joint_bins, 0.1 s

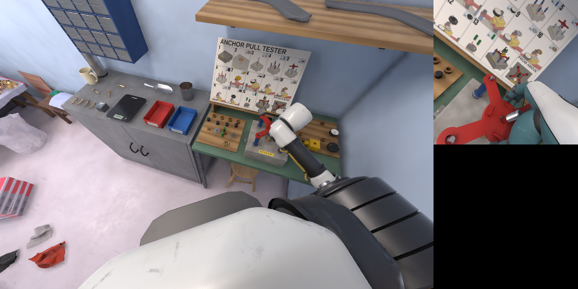R joints -11 40 123 10 -82 54, 385 -407 979, 2 0 -100, 82 -57 1, 68, tips 15 5 124, 24 87 126, 6 87 125, -10 43 56, -22 42 51. Torso joints 450. Base. Camera 55 -26 1537, 50 -16 -85, -30 -95 0

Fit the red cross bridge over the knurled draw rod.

128 127 127 128 129 128 141 128 128 128 128 128 128 128 128 128 128 128 128 128 128 128 128 128 128 128
